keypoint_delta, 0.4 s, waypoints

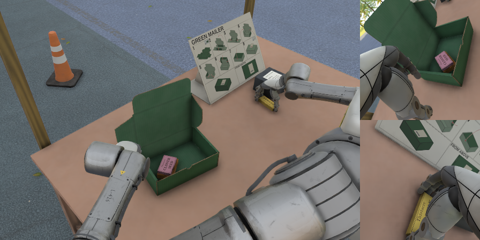R 387 920 1128, 0 100 0, -58 1 82, 88, tips 10 -2 134, 25 99 136, 6 105 135, -11 104 132. L -141 765 615, -4 99 10, -24 9 -97, 39, tips 12 -13 134, 16 -89 136, 7 -47 80, -11 -44 71. Base. Camera 938, 0 67 74, 100 0 0

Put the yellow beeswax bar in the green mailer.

R500500500498500504503500496t500501500i500493500m500500500r500501500 L500500500t500499500i500500500m500500500r500500500 B500500500
